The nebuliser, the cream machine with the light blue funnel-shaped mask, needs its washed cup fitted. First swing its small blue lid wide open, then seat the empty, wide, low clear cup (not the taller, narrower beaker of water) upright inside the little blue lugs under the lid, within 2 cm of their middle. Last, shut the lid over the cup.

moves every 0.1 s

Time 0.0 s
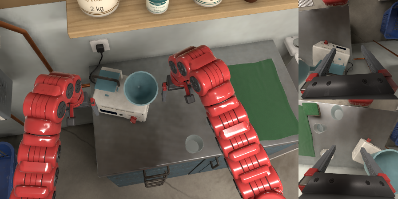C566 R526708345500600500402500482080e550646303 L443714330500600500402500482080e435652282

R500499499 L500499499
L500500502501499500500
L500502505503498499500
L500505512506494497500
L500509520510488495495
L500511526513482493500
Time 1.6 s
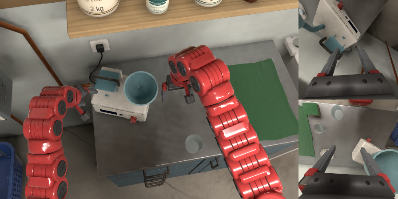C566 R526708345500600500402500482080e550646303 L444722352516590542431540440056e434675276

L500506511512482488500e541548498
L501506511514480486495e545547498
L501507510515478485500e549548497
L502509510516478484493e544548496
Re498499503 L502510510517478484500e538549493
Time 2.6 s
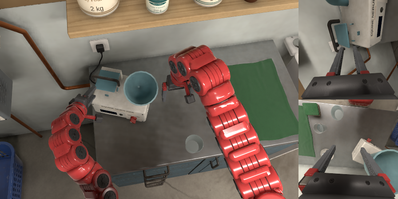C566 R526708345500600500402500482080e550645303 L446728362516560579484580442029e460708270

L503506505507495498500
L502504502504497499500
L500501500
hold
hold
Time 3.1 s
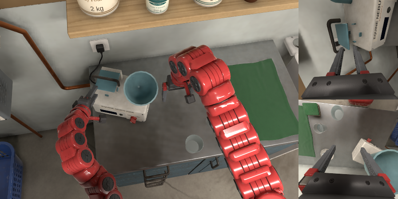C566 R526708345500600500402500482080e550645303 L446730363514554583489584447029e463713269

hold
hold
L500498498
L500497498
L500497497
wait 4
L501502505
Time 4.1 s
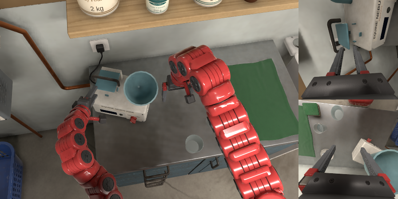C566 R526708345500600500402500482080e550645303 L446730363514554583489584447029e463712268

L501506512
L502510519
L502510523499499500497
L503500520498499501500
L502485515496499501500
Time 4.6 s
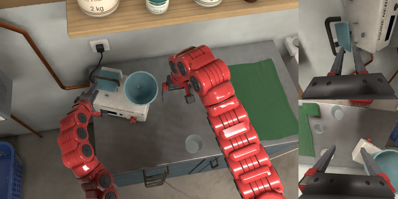C566 R526708345500600500402500482080e550645303 L447733369513555582489583446026e459712271

L503469512494500501500
L503457515493500501497
L505455521491500502500
L506456527489500503500
L507463533489500503500e462432537
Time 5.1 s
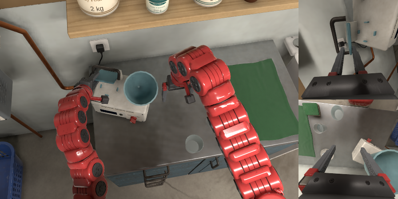C566 R526708345500600500402500482080e550645303 L449720376512563577487578438023e452698280

L508471536488500503505e468428543
L506480536489500502500e478428542
L505486534491500501508e488430540
Re498497501 L503491530493499501500e500432535
Re498497501 L503492524495499500500e510437529
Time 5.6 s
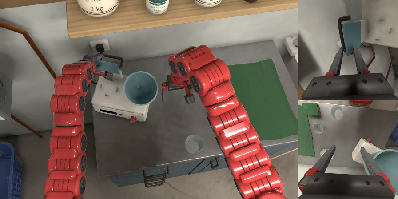C566 R526708345500600500402500482080e550645303 L451714390510574567483567428031e444673294

L502490512497499499500e507450516
L502485499499499498508e501475505
Re498501503 L497482484500497494500e486494490
R499498498e498502503 L490486470499494490500e475516479
L489496460498492486500
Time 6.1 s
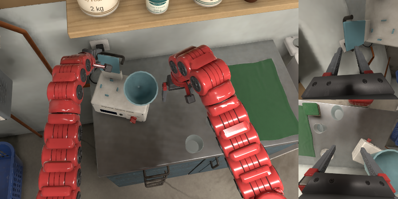C566 R526708345500600500402500482080e550645303 L451710391510575565488566426039e443663296

L493511454498491484500e479546467
L500525451498492483504e489554462
R501499499 L506534450498492484500e503557462
L509536452499493485500e516556461
L511535454499493486500e531553465
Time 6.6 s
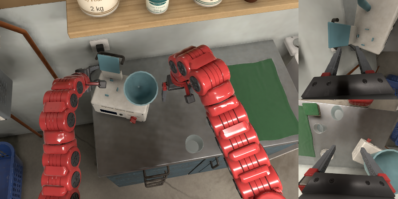C566 R526708345500600500402500482080e550646303 L450716376517575564506564424043e440683282

L511533458499493487500e543548472
R500499499 L512532459498493487500e551543477
L514534459498492488506e555537481
L520538455497492487500e559538480
L525542451497491487510
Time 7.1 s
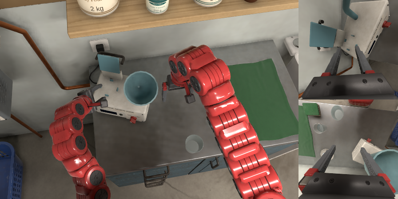C566 R526708345500600500402500482080e550646303 L455729360524571566525561425047e458698272

Re499499501 L533544446496491486500e556546472
L541544443496491485504e554546466
L547542442496491485500e552545460
L551538442496491485505e552536454
L553537443496491484500e548534448
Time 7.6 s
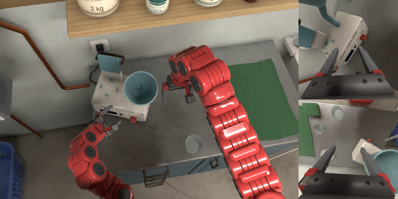C566 R526708345500600500402500482080e550646303 L468744340530568567545552428062e479713260

L556536444495492484504e545531445
R499499498 L560533447495492483500e541531442
L564531452495492483503e539528440
L569527457495492483500e536526440
L572522463495492483504e533522442
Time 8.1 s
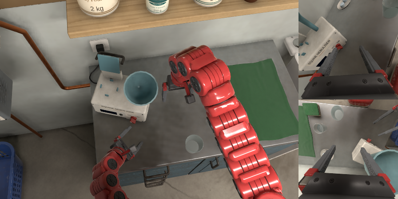C566 R526708345500600500402500482080e550646303 L490756322537564567563536431069e495724239

L576518468495492483500e529520446
L579514474495492483503e529513451
L581513476495493483500e526512455
R500499499 L581510478495493483503e524509459
L578508479496493484500e522508464
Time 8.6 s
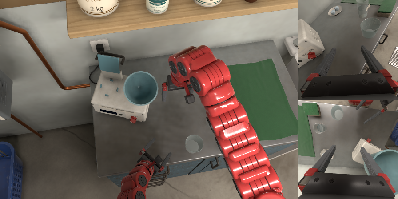C566 R526708345500600500402500482080e550646303 L519762313544560567575517436079e505730220

L574508480496493485500e519508468
L563507482496494487500e514508475
L548505486497495490500e508510483
L529502492
hold
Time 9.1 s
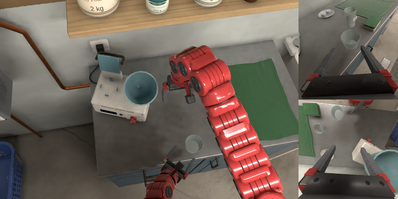C566 R527708345500600500402500482080e550646303 L540764307547557568581502442079e511732211

hold
L501499498
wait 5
L499499499
hold
hold
L501502503500500499500
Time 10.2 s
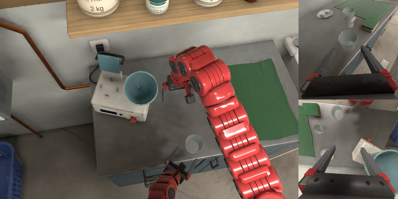C566 R527708345500600500402500482080e550646303 L543765306548556568582500442079e511733210

L504506506
L510512513
L515516519
L518518523
L518519524
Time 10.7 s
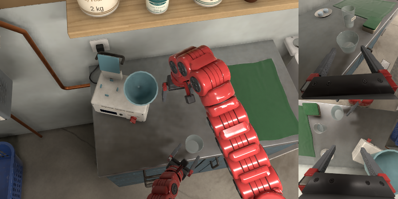C566 R526708345500600500402500482080e550646303 L547769311548556568582500442079e512735215

L516517523
L514516520
L511513516
L508510512500501499497
L506506507
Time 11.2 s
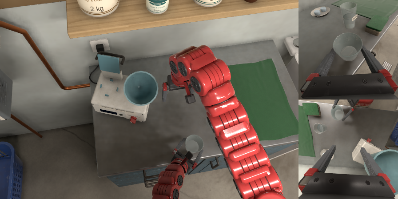C566 R527708345500600500402500482080e550646303 L552776319548556568582500442078e512737223

L503502505
L501500502500500500497
hold
L500499499500500500497
hold
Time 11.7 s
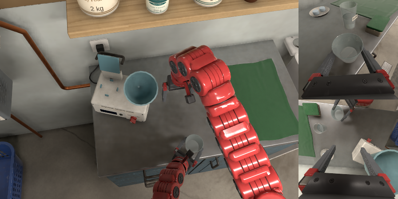C566 R527708345500600500402500482080e550646303 L553777320549556567581499442073e512737225

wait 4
L499492499
L498484499
L491469501e502488502
L481459503e499486505
L463458507500499499500
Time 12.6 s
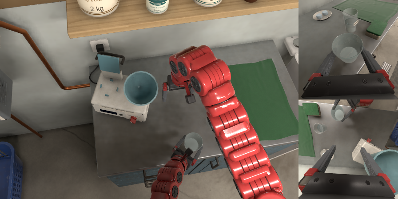C566 R527708345500600500402500482080e550646303 L551770321549556567581499442073e512735225

L446465511500498500500
L433473513500497500500
L425478515500497500500
L423480515500497500500e465502524
L421480516500497500500
